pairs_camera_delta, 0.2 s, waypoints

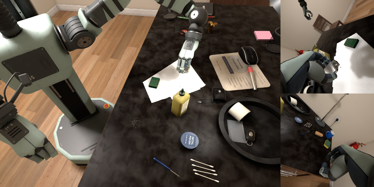R -215 132 399, 9 60 79, 78 45 -43, 5, tips 15 27 90, 15 53 92, 6 36 62, -8 34 56. L 186 -109 713, 12 72 68, 51 -63 58, 31, tips 13 -18 104, 21 -61 105, 6 -61 105, -9 -36 47. Camera 603, -9 -60 -80

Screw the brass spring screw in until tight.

R: position x=+1 y=+0 z=+1 rotation rx=-0.1 ry=-0.2 rz=-0.2 grip=+1 thumb thumb_x=-1 thumb_y=+0 thumb_z=+0 index index_x=+0 index_y=+1 index_z=+0 middle middle_x=+0 middle_y=+0 middle_z=+0 ring ring_x=+0 ring_y=+0 ring_z=+0 | L: position x=+35 y=-15 z=+28 rotation rx=+3.9 ry=-3.0 rz=-2.6 grip=-15 thumb thumb_x=+2 thumb_y=-27 thumb_z=-9 index index_x=-2 index_y=+13 index_z=-3 middle middle_x=-1 middle_y=+14 middle_z=-5 ring ring_x=+0 ring_y=+1 ring_z=+1
